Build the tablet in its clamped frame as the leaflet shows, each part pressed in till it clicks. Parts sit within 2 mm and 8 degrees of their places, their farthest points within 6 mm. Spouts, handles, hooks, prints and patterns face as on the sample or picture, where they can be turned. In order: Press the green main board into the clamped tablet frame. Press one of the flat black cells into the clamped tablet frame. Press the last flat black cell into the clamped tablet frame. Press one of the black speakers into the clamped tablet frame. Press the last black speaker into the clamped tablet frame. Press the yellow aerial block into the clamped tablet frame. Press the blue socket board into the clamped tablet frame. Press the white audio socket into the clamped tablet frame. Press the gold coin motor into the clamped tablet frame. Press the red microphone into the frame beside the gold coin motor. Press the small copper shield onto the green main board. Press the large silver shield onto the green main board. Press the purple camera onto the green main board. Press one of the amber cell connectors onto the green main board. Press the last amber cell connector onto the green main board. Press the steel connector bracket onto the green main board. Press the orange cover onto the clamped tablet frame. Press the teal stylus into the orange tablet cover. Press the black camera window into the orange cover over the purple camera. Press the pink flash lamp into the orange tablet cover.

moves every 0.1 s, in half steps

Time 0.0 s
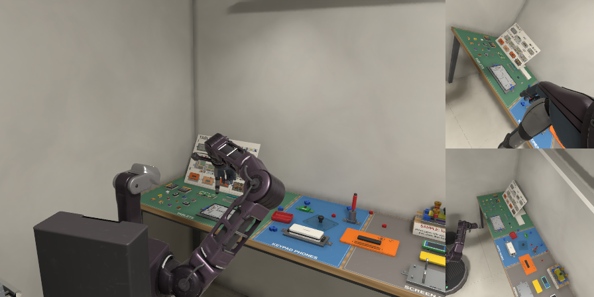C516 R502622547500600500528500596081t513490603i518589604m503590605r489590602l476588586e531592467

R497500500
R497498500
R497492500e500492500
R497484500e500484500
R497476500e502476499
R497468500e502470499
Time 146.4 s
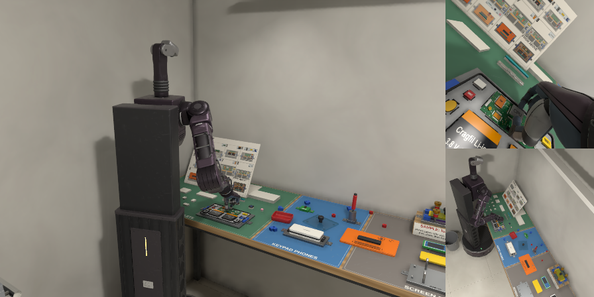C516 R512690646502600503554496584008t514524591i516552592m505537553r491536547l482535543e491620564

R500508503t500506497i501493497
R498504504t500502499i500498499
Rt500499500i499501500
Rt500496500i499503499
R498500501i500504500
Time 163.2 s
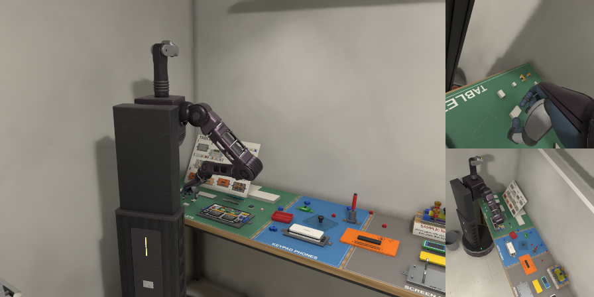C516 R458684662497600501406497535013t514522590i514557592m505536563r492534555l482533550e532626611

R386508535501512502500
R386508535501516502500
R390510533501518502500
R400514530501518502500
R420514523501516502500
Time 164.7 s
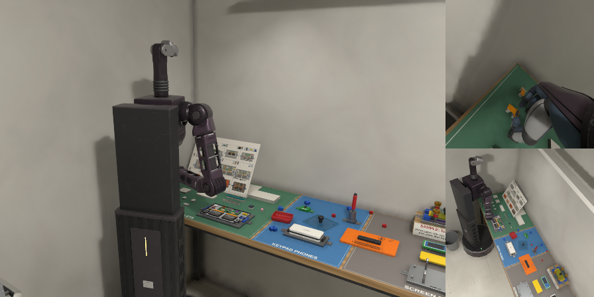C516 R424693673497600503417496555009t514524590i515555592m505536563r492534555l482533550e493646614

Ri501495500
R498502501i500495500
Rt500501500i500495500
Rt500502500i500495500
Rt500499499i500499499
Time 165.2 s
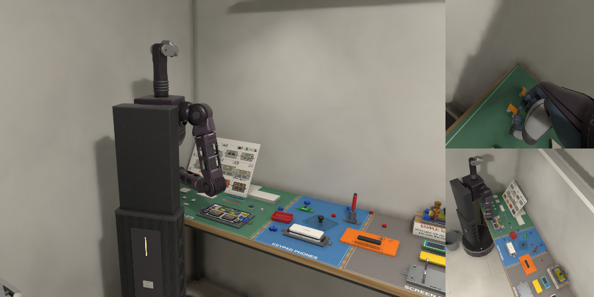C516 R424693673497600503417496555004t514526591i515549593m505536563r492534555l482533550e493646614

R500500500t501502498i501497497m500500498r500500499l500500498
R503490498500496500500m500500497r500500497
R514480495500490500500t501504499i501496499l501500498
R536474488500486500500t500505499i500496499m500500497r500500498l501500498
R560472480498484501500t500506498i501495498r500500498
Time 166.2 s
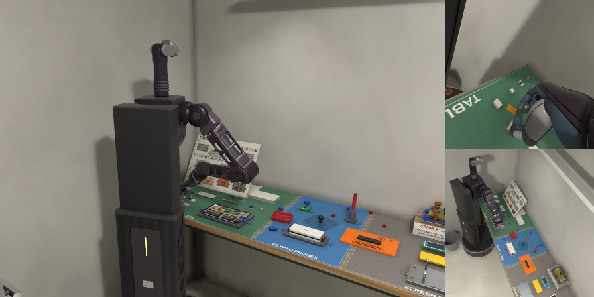C516 R458685660496600502406495535004t514526590i515548592m505536555r492534549l482533545e528629611

R608496461m500501498r500501498
R608498461
R610500460497502500500
R610502460497506500500r499501499l500501499
R604502462500510500500
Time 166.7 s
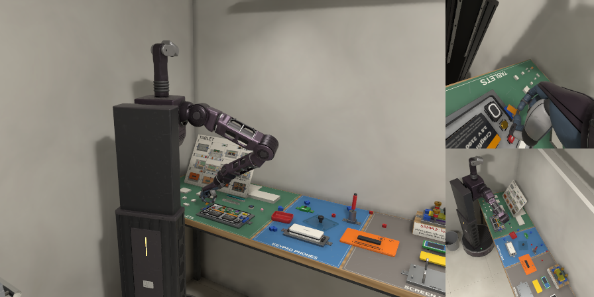C516 R484684650495600502407495536004t514526590i515548592m505537553r492535548l482534544e547602607

R590504467500512500500
R580504473499514498500e516444491
R571506474499514498500e506462478
R571510472500514500500e500472470
R571514474500514500500e497480470
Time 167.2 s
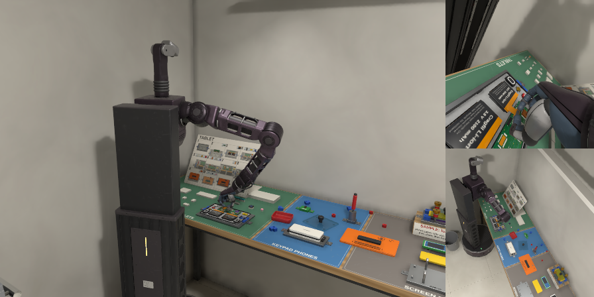C516 R508686641496600502413495548004t514526590i515548592m505537553r491535547l482535543e551588603

R552514483500514500500
R530516490500512500500
R512510496500508500500
R502504499
hold
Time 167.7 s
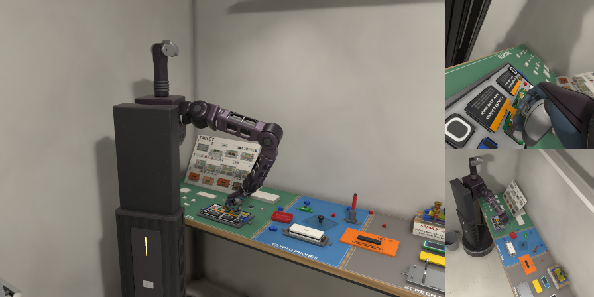C516 R515689638496600502416495555004t514526590i515548592m505537553r491535547l482535543e550588599

hold
R498506501500514500500
R498510501500526500500t501509496i501492496r500501500e485516466
R499510498500520500500t501510496i501491496
R499508498t501507497i501493497
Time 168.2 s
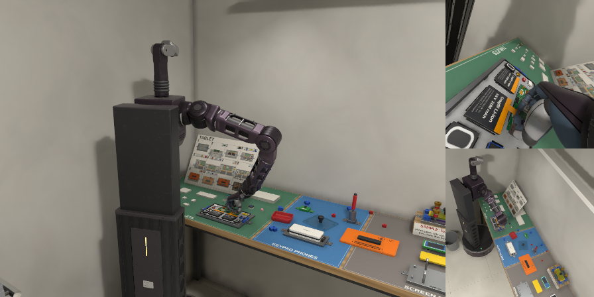C516 R515691638496600503424495565004t515527591i515549593m505537553r491536547l482535543e548590595

Rt500502499i500498499
R498504501t500498500i500501499r500499500
Rt500496500i500503499
hold
hold
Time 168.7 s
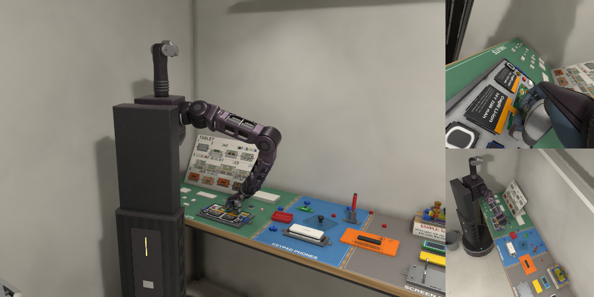C516 R515691638496600503424495565007t515525589i515552592m505537553r491535547l482535543e548590594

Rt500496502i500501500
R500500500
R502500499t500495503
R502496499499500498500e499496496
R500490500498500497500t499495502e503490500
Rt499495502e497496490
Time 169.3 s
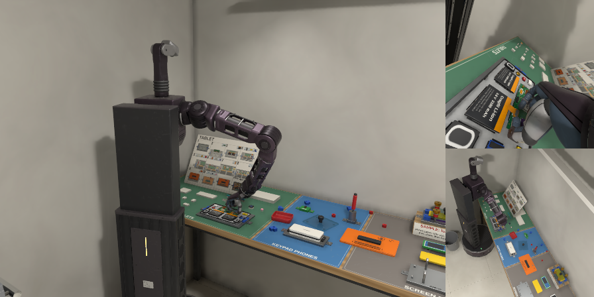C516 R515690638497600502424497565011t514522591i515552592m505537553r491535547l482535543e548589594

Rt500502500i500502500m500499503r500500502l500500502e489508478
Rt501504499m500500505r500499503l500499503e484514472
Rm500500505r500498504l500498505e478518464
Rt500502499m500500505r500499505e470526457
Rm500500504l500500502e463530450
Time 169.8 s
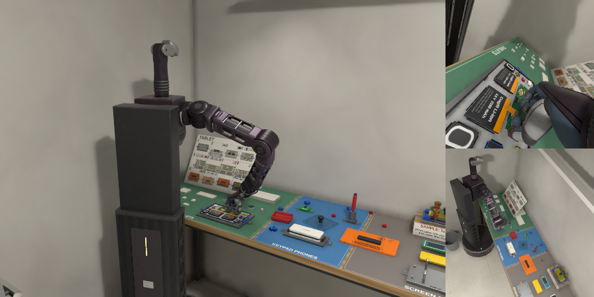C516 R515690638497600502424497565009t515524591i515554592m505537559r492533552l482533548e543593586

Rm500500503r500501503l501500501e453538448
Rr500500502l501500501e442546446
Re434554449
R497500502500500497500l500500501e426560455
Re421562464
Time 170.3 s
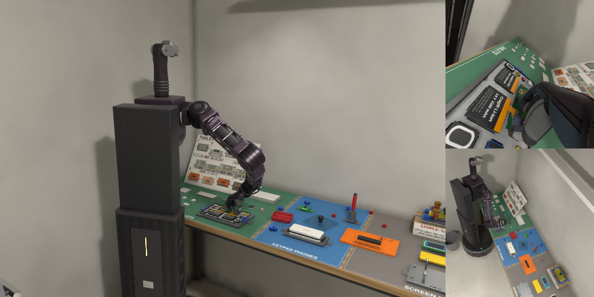C516 R515690638498600502424497565009t515525590i515554592m505537562r492534555l482533549e527605573

R500498503e416566478
Rt500502500i500497500e414568489
R497500502491500492500t500504500i500495500e443548500
R495500506482500479500t500504500i500495500
R498500507483500480500t500503500i501495500
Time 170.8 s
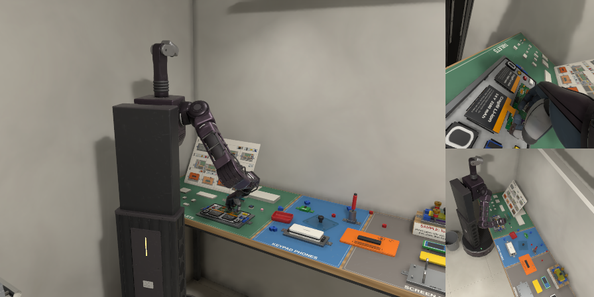C516 R515690638505600496424507565003t515528590i515550592m506537562r492534555l482533550e511618571

R499500506i501495500
R498506504t500502500i501495500
R498512501t500503500i500495499
R498514501502500503500t500504500
R500516500509500508500t500504500
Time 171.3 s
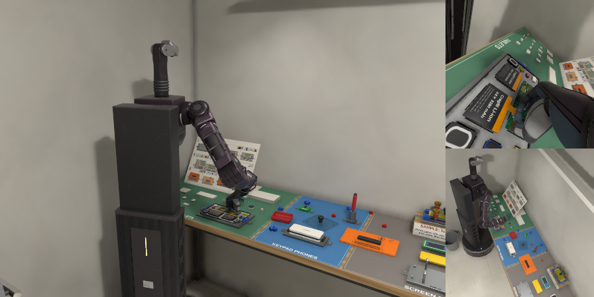C516 R515691638508599493424510565000t515532590i516542591m506537562r492534555l482533550e512619572

R502518499511500512500t500504501
R502524499508500511500
R502526499506500508500t500503501
hold
R500514500
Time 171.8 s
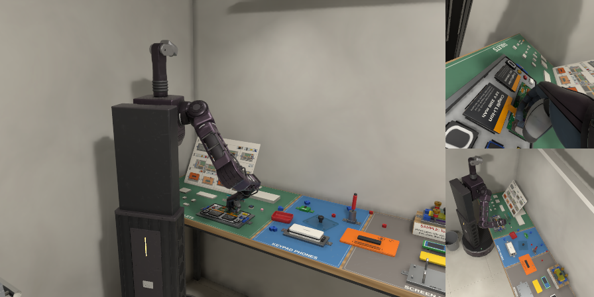C516 R515692639500600501424499565000t514533589i516543589m506537562r492534555l482533550e511619572

R500502500t500497501i499501502
R500488500t500497501i499502502
R500474500t500495501i499505502
R498472501t500496501i499508501
Ri499507500
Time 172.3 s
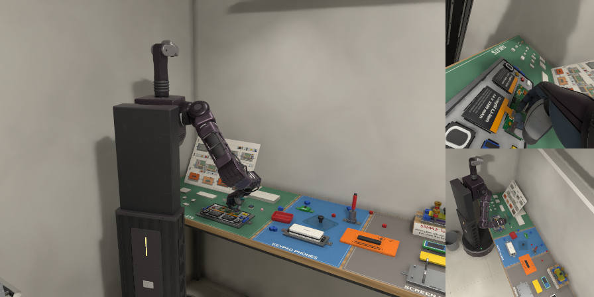C516 R516688638500600501424500565001t514529590i515548592m506537562r492534555l482533550e512617570

hold
hold
hold
hold
R497508502492486489500t501506499i501495500
R495514504484474479500
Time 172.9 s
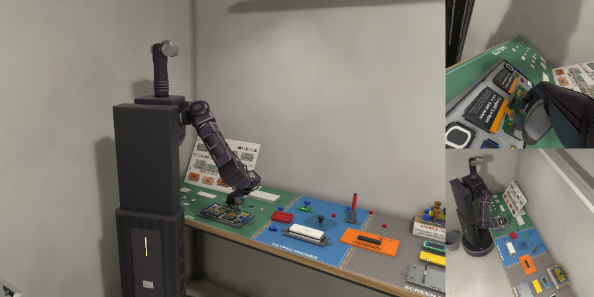C516 R516688638503600499422503562003t514529591i515551592m506537562r492534555l482533550e513617571

R495510504486480485500t500505500i500495500
R497506502t499503500i500495500
R498508501t500502500i501495500
R498514501t500503500
R500516500505500506500t500501499i500498499
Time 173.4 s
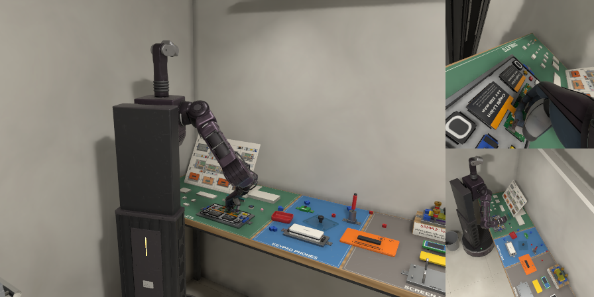C516 R515690638510599493417512555000t514534591i516544592m506537562r492534555l482533550e516618573

R500516500508500511500t500503498i500497498m500500499r500500499l500500499
R502520499510500513500t501504498i500497499m500500498r500500498l500500498
R503524500507500512500t502508497i501494498m500500497r500500497l501500498
Rt502509497i501493498l501501498
R502522499i501493498m500500497r500500498l501501498
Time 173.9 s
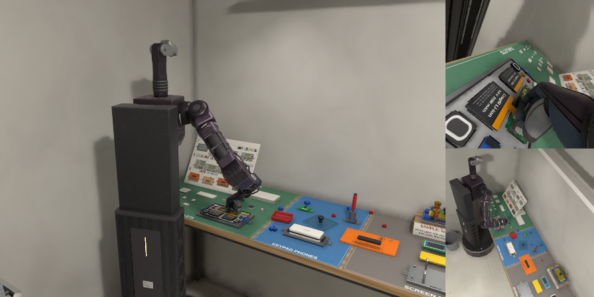C516 R515692639500600500416500555000t514534588i517542589m506537559r492534553l482533547e516618574

Rr500500498l500500498
Rm500500497r500500498l500500498
R500510497
R500496497m500500498r500500498l500500499
R500482497t501505499i500496499m500500501r500501500l501500500
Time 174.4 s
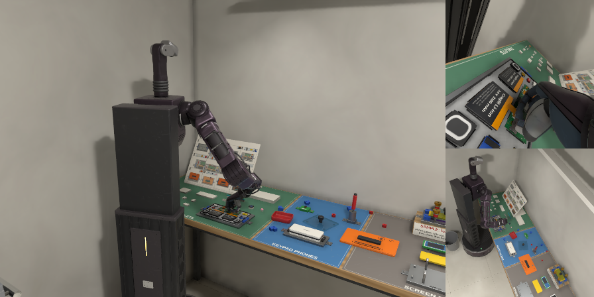C516 R515691639500600500416500555000t515535590i517542590m506537555r492534550l482534545e516618574

R500470500t500498500i499503500m500500504r500500502l500500501
R496476501t500493500i499509501m500499506r500501504l500499505
R497490502i499509501m500500505l500499504
Ri499506501r500500503l500500503
hold
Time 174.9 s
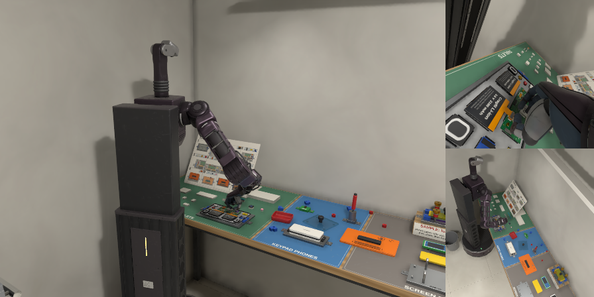C516 R515687638500600500417500555004t514528590i515551592m506537562r492534554l482533549e517615572

R497500502t500495501i499505500
R489494506500498500500t500494501i499505500r500500501
R477486510500494500500t500495500e496504501
R455484516500484500500
R430488527501472502500
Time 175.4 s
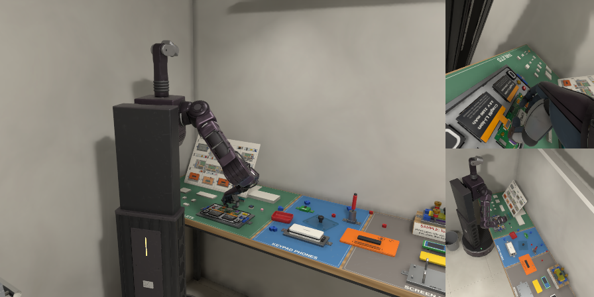C516 R510685640500600500413500550012t514522590i514557592m506537562r492534555l482533550e516616572

R410490537501462502500e522520539
R392492543501456502500e533526558
R386496545500454503500e539530578
R386498545500454503500e539534598
R386498545500454503500e530538613
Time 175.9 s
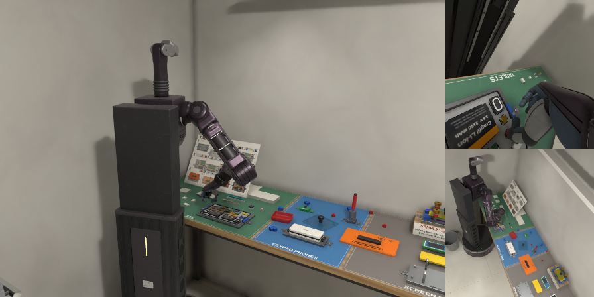C516 R483683651499600500401499513013t514522590i514557592m506537562r492534555l482533550e524624590

R388500544500454503500e512544623
R385502544500454503500e492546633
R385504544500454503500e476542641
R384504545500454503500e463534650
R386504545500454503500e451520654
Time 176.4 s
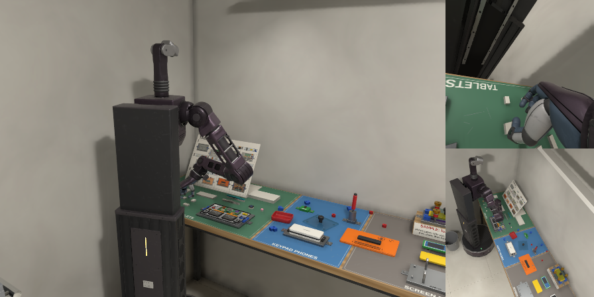C516 R456684661498600500403498475013t514522590i514557592m506537562r492534555l482533550e521635625

R384506545498454501500e436506658
R384506545498454501500e419490658
R385508544500454503500e405474649
R388510544500454503500e389460636
R400512540498454501500e382458609
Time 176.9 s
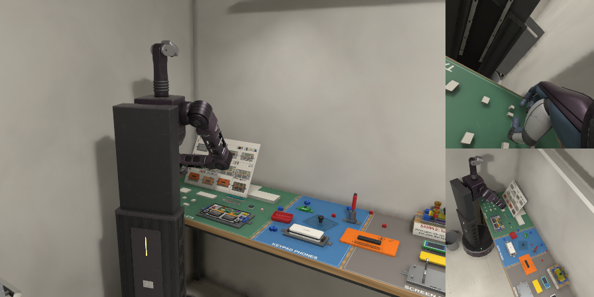C516 R423686674497600498425496433013t514522590i514557592m506537562r492534555l482533550e498631666

R417512532498456501500e383462578
R443512520500466503500e408474541
R464512512501478502500
R485508504500490500500
hold
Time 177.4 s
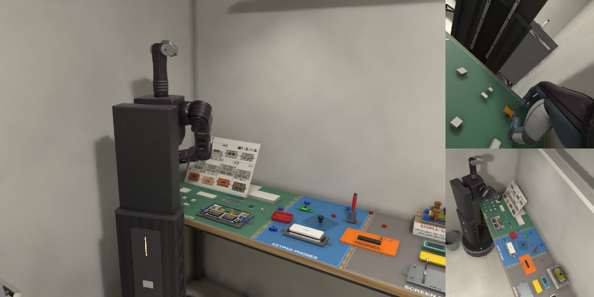C516 R410689680498600496446495416013t514522590i514557592m506537562r492534555l482533550e477625677

hold
hold
hold
R499510498
R499518498500498500500
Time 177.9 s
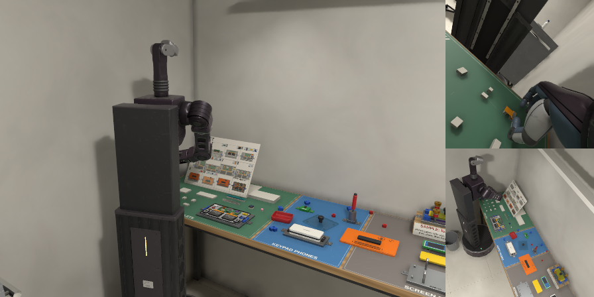C516 R410690680498600496446495416013t514522590i514557592m506537562r492534555l482533550e477626676

R497516500
R497512500t500505500i501495500
R499510498
Ri501495500
Ri500495500
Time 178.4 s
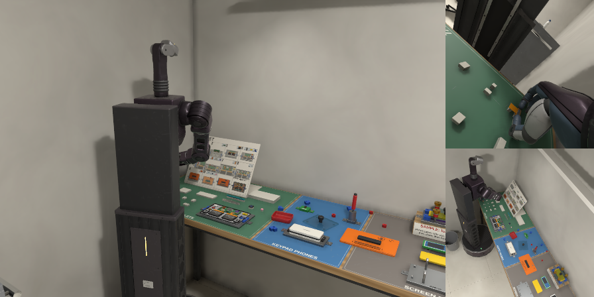C516 R410693680498600496447495415006t514526590i515552592m506537562r492534555l482533550e475627675

Rt500501500i500495500
Rt500499500i500498499
Rt500500499i500498498r500500499
R500500500t501503498i501497497m500500498r500500498l500500498
R504490499500502500500i501497498m500500497r500500497
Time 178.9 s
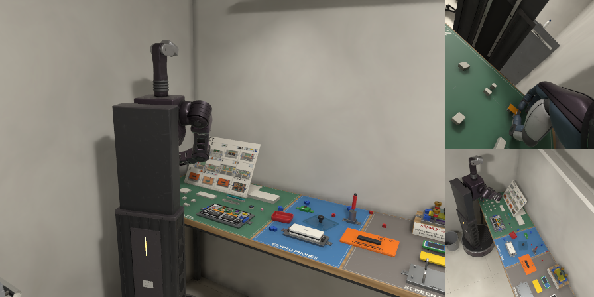C516 R410693680498600496447495415005t514526590i515549591m506537561r492534555l482533549e475627676

R514480495500506500500t501505498i501496499
R538474487500518500500t500505498m500500497r500500498l501500498
R563472478500532500500t500506498i500495498r500500498
R589474468500542500500t500507498i500494498m500500497r500500498l501501498
R606480461500548500500i501494497r500500498l500500498
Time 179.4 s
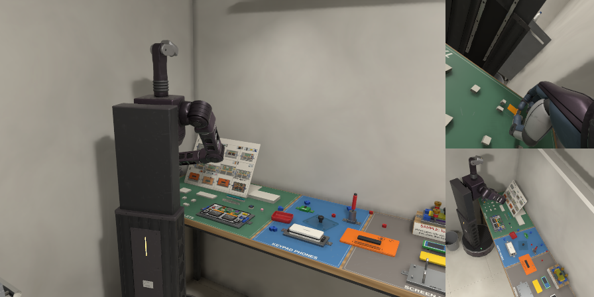C516 R422687676497600497430496429004t514526590i515549592m506537557r492534551l483533546e497627672

R613486458500552500500
R616490458500554500500m500500498r500500498l500500498
R613494458498552501500
R612496459498550501500e612456396
R611498462500552500500t501507497m500501498r499501499l500501499e599444396
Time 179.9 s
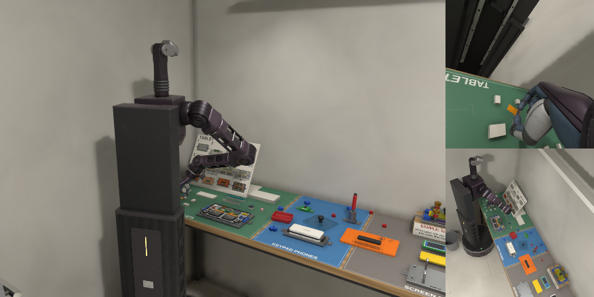C516 R453684664495600499405495469004t514526591i515549592m506537554r492534549l482534544e532620647

R613500460500552500500
R612502459500550500500
R614504459499552498500
R611506462499552498500r500501499
R607506462500550500500
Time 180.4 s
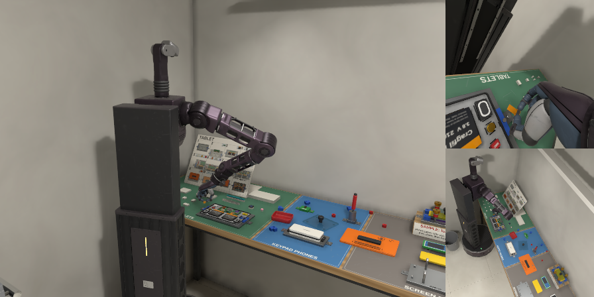C516 R483685653495600501402495517005t514526591i515549592m506538553r491535548l482535543e549601620

R590508467500546500500
R572512476500542500500
R552514483500536500500
R539516488500530497500
R521514494500520497500
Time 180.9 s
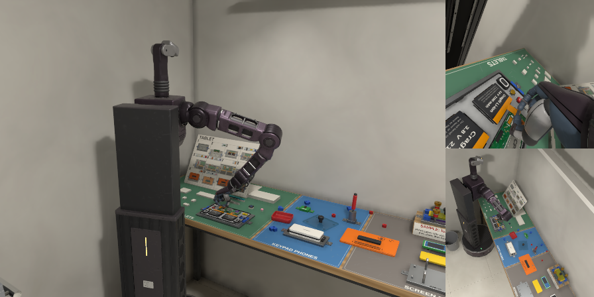C516 R501688647495600503413495550005t514526591i515549592m506538553r491535547l482535543e552591609

R506508498
hold
hold
hold
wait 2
R495498504
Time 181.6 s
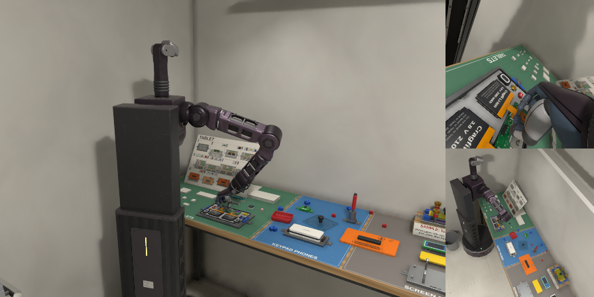C516 R503689646496600503416495555005t514526591i515549592m506538553r491535547l482535543e551592608

hold
hold
R496498501
hold
R497500502500502500500t502508496i501493497r500501500
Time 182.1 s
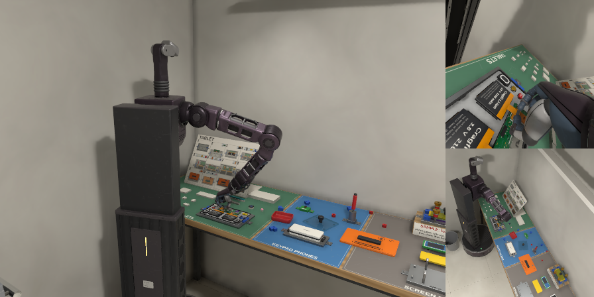C516 R503689646496600503416495555005t514526591i515549592m506538553r491535547l482535543e551592608

R498504501500510500500t502509495i502492496
R497508500500518500500
R496510498500514500500
R497508500t501507497i500493496
R497504502t500503499i499497499
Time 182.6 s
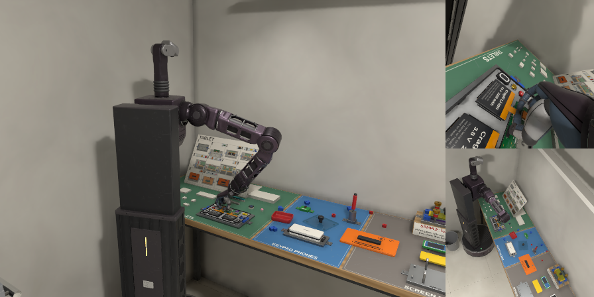C516 R503691646496600504422495562004t515527590i517549592m506538553r492536547l482535543e550594605

Rt500499500i500501500
Rt500497500i500503500
Rt500496500i500504500
Rt500498500
hold
